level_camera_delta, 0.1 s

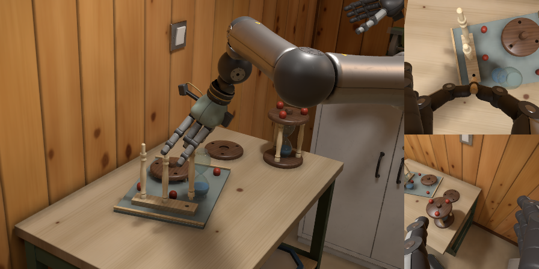R 492 287 1577, -83 55 13, 6 -15 99, 126, tips 0 -75 145, 23 74 147, 0 74 147, -23 74 147. L 0 524 1113, -38 92 13, 48 8 87, 4, tips 0 14 129, 23 -89 140, 0 -7 130, -23 -87 140. Base. Camera 1558, 2 40 91, 100 -5 0

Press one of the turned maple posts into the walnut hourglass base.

R500500500500500500500 L530491506500504500496t500482488i500502501m500526478r500507504 B500500500
